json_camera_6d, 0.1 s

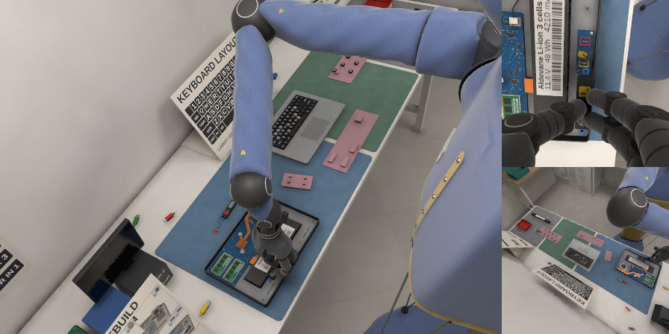R 72 271 1261, 15 63 76, 83 34 -44, 0, tips 0 -10 176, 15 10 178, -15 10 178. Base. Camera 1239, -14 -63 -77
{"arm": {"position": [0.072, 0.271, 1.261], "rotation": [0.539, -0.697, 0.473, 0.830, 0.340, -0.443], "gripper": 0.000, "thumb": [0.000, -0.010, 0.176], "index": [0.015, 0.010, 0.178], "middle": [-0.015, 0.010, 0.178]}, "base": [0.000, 0.000, 0.000]}

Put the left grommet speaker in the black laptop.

{"arm": {"position": [0.073, 0.286, 1.275], "rotation": [0.539, -0.697, 0.473, 0.829, 0.340, -0.443], "gripper": 0.000, "thumb": [0.000, -0.001, 0.172], "index": [0.015, 0.002, 0.175], "middle": [-0.015, 0.004, 0.175]}, "base": [0.000, 0.000, 0.000]}
